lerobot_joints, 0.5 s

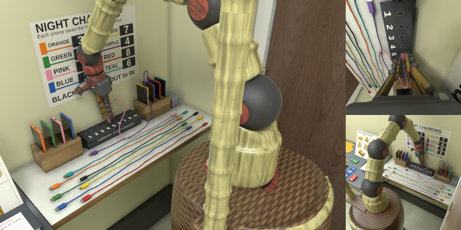R joints -2 31 30 81 -20 38 108, 669 -33 87, 5 -21 -98, 100 0 5, 14. Torso joints 260. Base. Camera -239 533 695, 60 -62 -51, -72 -70 0
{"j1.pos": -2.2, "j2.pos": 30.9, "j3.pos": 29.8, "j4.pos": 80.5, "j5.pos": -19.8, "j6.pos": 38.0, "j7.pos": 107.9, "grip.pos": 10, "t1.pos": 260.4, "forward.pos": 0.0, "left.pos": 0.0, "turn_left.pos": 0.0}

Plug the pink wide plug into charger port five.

{"j1.pos": -2.1, "j2.pos": 31.7, "j3.pos": 30.0, "j4.pos": 80.1, "j5.pos": -19.7, "j6.pos": 37.5, "j7.pos": 107.9, "grip.pos": 6, "t1.pos": 260.1, "forward.pos": -0.1, "left.pos": 0.1, "turn_left.pos": 0.0}
